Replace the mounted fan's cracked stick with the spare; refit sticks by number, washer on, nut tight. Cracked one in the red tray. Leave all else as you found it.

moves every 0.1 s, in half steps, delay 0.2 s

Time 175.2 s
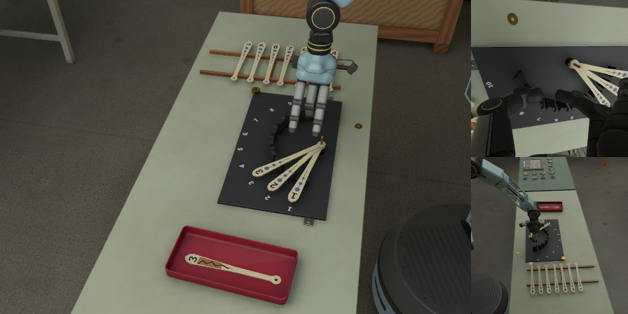C545 R544727526495599485467484407019t500478658i530624657m500520660r470625657e622571538

R537504604502556498500
R537508602502556498500
R537512602502558498500
R537516602502560498500
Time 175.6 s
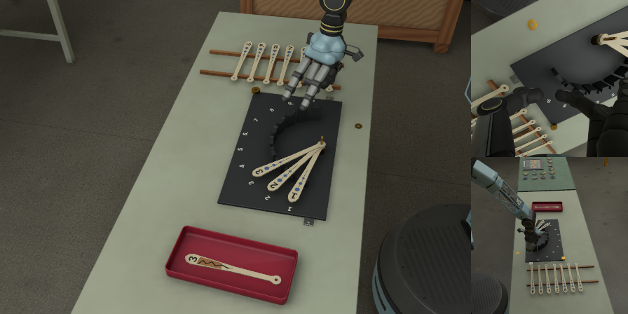C545 R552727548489599488431484429019t500478658i530624657m500520660r470625657e629568540

R533520596502560498500
R532524588502558498500
R526526575502558498500
R523528563502556500500
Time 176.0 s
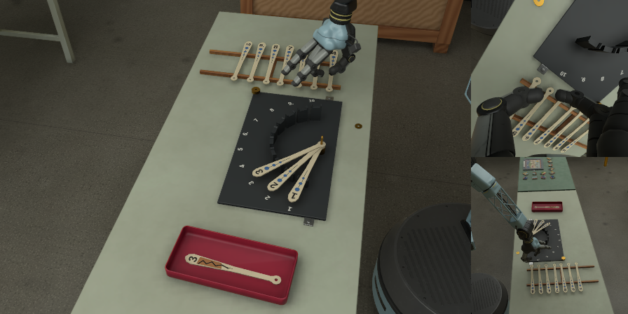C545 R559730569486599494408485465019t500478658i530624657m500520660r470625657e630569544

R516528547502548500500
R512528535502542498500
R509528524502532498500
R505528516502522500500
